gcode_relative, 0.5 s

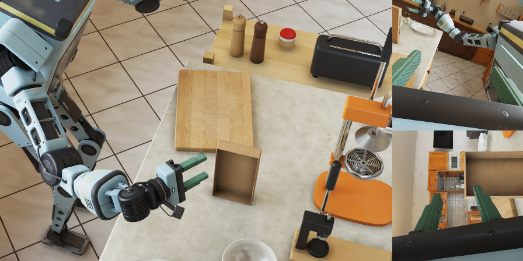R 654 -430 239, 62 78 0, 17 -14 -97, 50. L 361 202 299, -3 -100 -7, -99 2 14, 110. Camera 884 -1481 1566, -16 65 -74, 96 27 4

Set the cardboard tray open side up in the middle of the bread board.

T1 G91 G1 X47.5 Y14.3 Z-9.0 A7.7 B7.9 C0.9 S44.0
